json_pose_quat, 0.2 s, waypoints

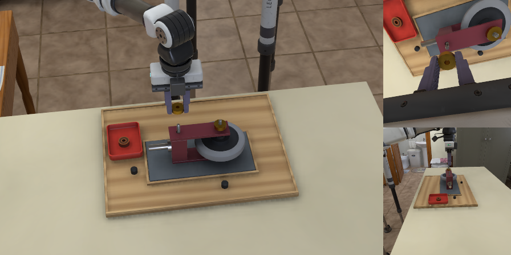R 755 17 197, 0 0 -100, -31 95 0, 27. Base. Camera 1763 281 1227, -67 -15 -73, -21 98 -1
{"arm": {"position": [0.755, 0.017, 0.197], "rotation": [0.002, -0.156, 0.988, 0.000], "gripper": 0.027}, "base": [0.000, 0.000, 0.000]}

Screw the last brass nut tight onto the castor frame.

{"arm": {"position": [0.756, 0.017, 0.195], "rotation": [0.003, -0.157, 0.988, 0.001], "gripper": 0.000}}
